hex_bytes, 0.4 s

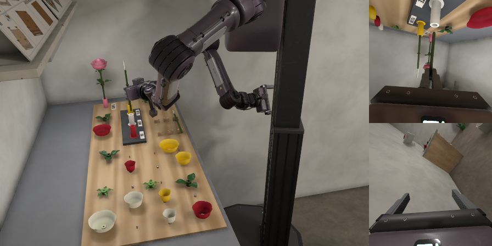R 422 668 1494, 90 18 40, 12 79 -60, 110. L -241 491 1251, -61 22 77, -78 0 -62, 6. Base. Camera 1552, -2 46 89, 100 4 0

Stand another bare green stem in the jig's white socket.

7FB7FD8008008008000008328088267CF79780CFFE800800800
